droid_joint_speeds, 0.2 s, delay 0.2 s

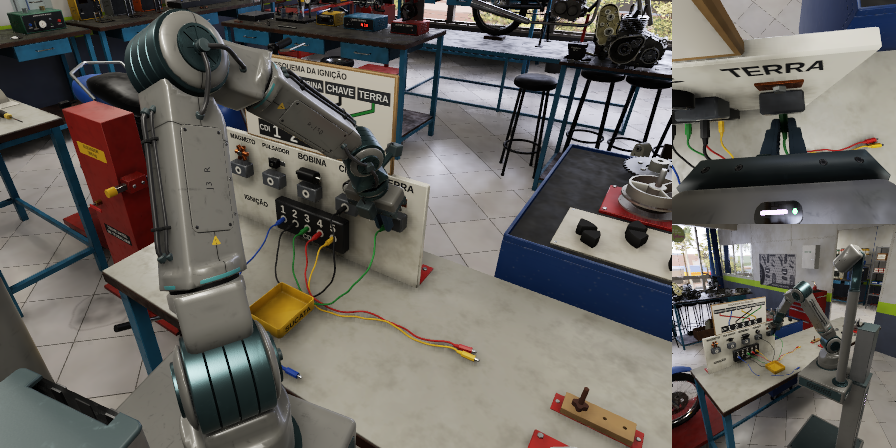R joints -49 30 -62 120 54 27 -37, 571 -29 184, 43 -9 -90, -20 -98 0, 11. Torso joints 590. Base. Camera -230 -280 714, 77 35 -54, 41 -91 -1

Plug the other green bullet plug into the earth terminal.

[0.01, 0.00, 0.01, 0.00, 0.01, -0.01, -0.01, 1.00, 0.000, 0.000, 0.000, 0.00]
